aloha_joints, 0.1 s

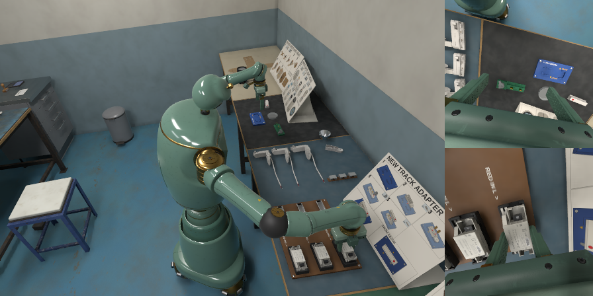R joints 95 61 -100 76 -114 83 -99, 558 -458 56, 9 0 -100, 100 0 9, 39. L joints 55 74 -25 110 148 -149 89, 422 439 214, 0 -1 -100, 0 100 -1, 110. Torso joints 262. Base. Camera 117 -1010 1055, 3 79 -62, 99 -11 -10
[0.965, 1.298, -0.428, 1.917, 2.575, -2.603, 1.558, 1.00, 1.666, 1.069, -1.749, 1.324, -1.987, 1.440, -1.720, 0.36, 0.262, 0.000, 0.000, 0.000]

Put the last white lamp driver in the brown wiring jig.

[0.964, 1.298, -0.428, 1.918, 2.575, -2.603, 1.557, 1.00, 1.656, 1.065, -1.750, 1.324, -1.995, 1.426, -1.708, 0.18, 0.262, 0.000, 0.000, 0.000]
